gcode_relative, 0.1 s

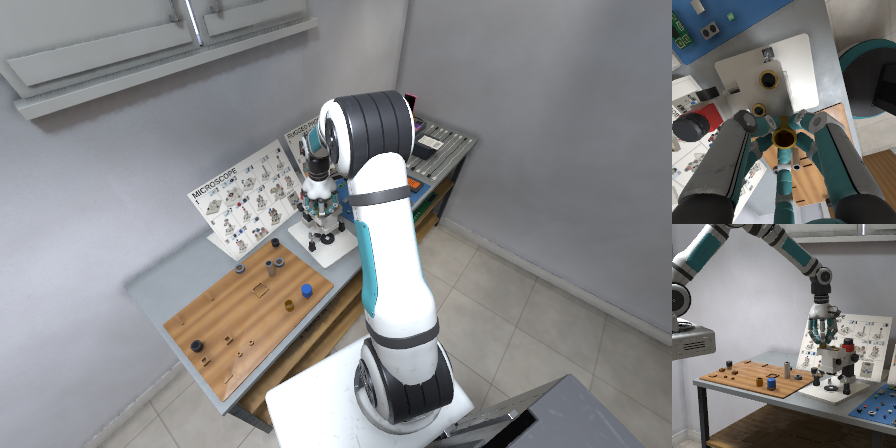R 616 -124 222, 2 -3 -100, -54 84 -3, 27, tips 0 -21 147, 20 -7 148, 13 17 147, -12 18 148, -20 -6 148. Base. Camera 11 149 904, 58 -31 -75, -48 -88 0

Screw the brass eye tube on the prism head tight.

G91 G1 X0.1 Y0.0 Z0.4 A0.2 B-0.1 C-3.9 S9.9
M100 (thumb) 0.0 6.4 -3.2
M100 (index) -8.0 2.9 -5.2
M100 (middle) -5.2 -6.5 -4.3
M100 (ring) 5.3 -7.2 -4.7
M100 (little) 8.3 2.7 -4.7
